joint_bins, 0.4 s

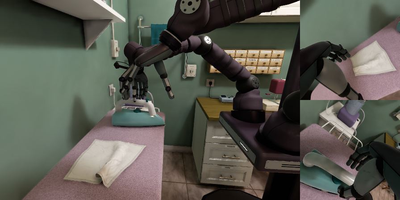R joints -20 53 15 66 -52 97 136, 676 -59 1028, 0 12 -99, -5 -99 -12, 54, tips 16 7 140, 21 76 140, 4 76 141, -12 77 136, -27 79 121. L joints -6 2 2 110 -36 37 24, 579 278 1139, 0 0 -100, -100 0 0, 114, tips 15 24 137, 21 -109 141, 4 -109 141, -13 -110 136, -28 -111 118. Torso joints 517. Camera 538 745 1264, 8 -95 -29, -100 -8 1

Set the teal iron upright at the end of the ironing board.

128 129 127 129 128 126 129 117 128 127 128 128 130 128 128 128 128 128 128 128 128 128 128 128 128 128 128 128 128 128 255 128 128 128 128 128 128 128 128 128 128 128 128 128 128 128 128
